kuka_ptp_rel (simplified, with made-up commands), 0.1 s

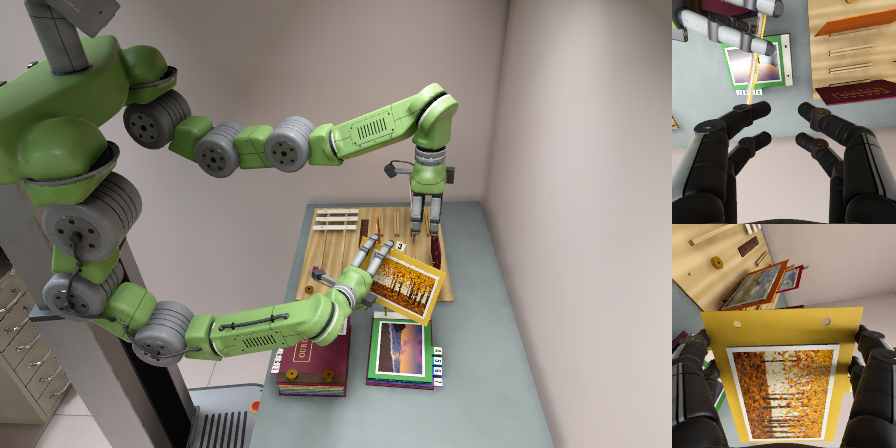R joints 7 -27 56 75 92 -86 -33, 542 -32 194, 48 83 -29, 30 16 94, 126, tips 18 -77 144, 18 75 145, -18 75 145, -18 -77 144. L joints -20 67 20 28 121 150 31, 660 -28 308, -1 -5 -100, 30 95 -5, 27, tips 18 21 147, 18 -21 147, -18 -21 147, -18 21 147. Torso joints 684. Base. Camera 464 -847 904, 0 82 -57, 100 -5 -7

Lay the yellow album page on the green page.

R: PTP_REL {A1 -1.39, A2 0.11, A3 -0.38, A4 2.54, A5 -5.28, A6 -0.54, A7 7.15}
R: GRIP(121.3)
L: PTP_REL {A1 1.33, A2 -5.82, A3 8.37, A4 -2.50, A5 -0.58, A6 0.43, A7 -1.49}
L: GRIP(26.6)
